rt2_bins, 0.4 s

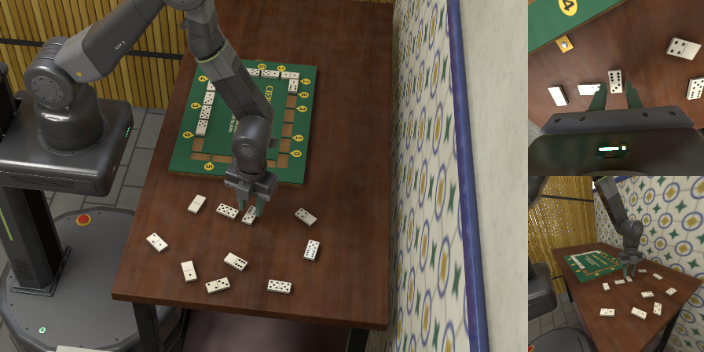R 504 -108 39, 0 0 -100, 96 -30 0, 32. Base. Camera 659 -1175 1373, -8 66 -75, 99 13 1

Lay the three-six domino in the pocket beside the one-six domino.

0 127 129 128 128 128 128 180 128 128 128
